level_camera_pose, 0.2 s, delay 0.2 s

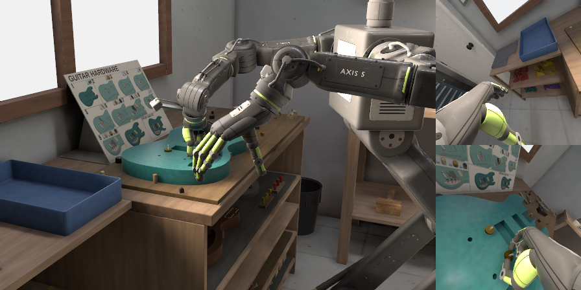R -72 444 1348, 0 100 0, 2 0 100, 9, tips 17 30 106, 18 64 108, 7 45 63, -10 42 56, -22 42 51. L 28 312 860, 0 100 0, 99 0 14, 96, tips 15 12 123, 21 -106 124, 4 -106 125, -13 -107 122, -28 -104 102. Base. Camera 496, 0 29 96, 100 -1 0
R482611587500600500502500600009t500500500i500500500m500500500r500500500l500500500 L507578465500600500599500514096t500500500i500500500m500500500r500500500l500500500 B500500500

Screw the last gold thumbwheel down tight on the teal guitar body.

R481611587500600500423500564014t499497500i500502499m500500501r500499500
